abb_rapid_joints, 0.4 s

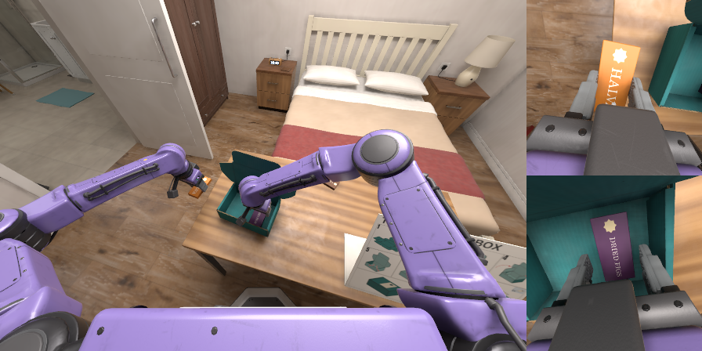R joints 103 1 51 94 -73 -65 132, 458 16 63, 20 -8 -98, -38 -92 -1, 67. L joints 77 61 91 104 -79 -83 46, 533 262 126, 19 -8 -98, -38 -92 0, 44. Torso joints 787. Base. Head 0 52. Camera 126 1 716, 62 0 -79, 0 -100 0
T_ROB_R: MoveAbsJ [103.0,1.2,51.0,93.9,-73.4,-64.9,132.1], vmax, fine, tool0;
T_ROB_R: g_MoveTo 66.8;
T_ROB_L: MoveAbsJ [76.6,60.8,91.3,103.6,-79.3,-83.4,46.1], vmax, fine, tool0;
T_ROB_L: g_MoveTo 44.5;
Set_torso [787.0];
Set_base [0.0,0.0,0.0];
Set_head [-0.1,52.0];

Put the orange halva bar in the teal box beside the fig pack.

T_ROB_R: MoveAbsJ [112.7,20.4,52.5,113.5,-76.3,-65.8,114.3], vmax, fine, tool0;
T_ROB_L: MoveAbsJ [77.5,55.1,89.7,108.3,-81.9,-85.7,57.8], vmax, fine, tool0;
T_ROB_L: g_MoveTo 40.6;
Set_head [0.0,52.0];
